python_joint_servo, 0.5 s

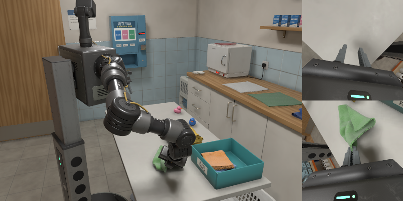R joints 109 121 -131 101 -65 28 -142, 168 -528 898, 24 62 -74, 60 -70 -39, 3. L joints 96 60 -115 122 -43 -1 73, 448 256 980, 13 -47 -87, -97 -26 -1, 35. Torso joints 814. Base. Camera -433 -1229 1533, 56 76 -34, 80 -60 -2
right.servo_j([1.895, 2.112, -2.294, 1.766, -1.141, 0.487, -2.486])
right.gripper.move(0.003)
left.servo_j([1.670, 1.041, -2.009, 2.134, -0.751, -0.009, 1.282])
left.gripper.move(0.035)
torso.move(0.814)
base.move(0.000, 0.000, 0.000)

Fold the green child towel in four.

right.servo_j([1.474, 1.874, -1.924, 1.576, -1.336, 0.764, -2.366])
right.gripper.move(0.000)
left.servo_j([1.673, 1.042, -2.008, 2.137, -0.752, -0.010, 1.283])
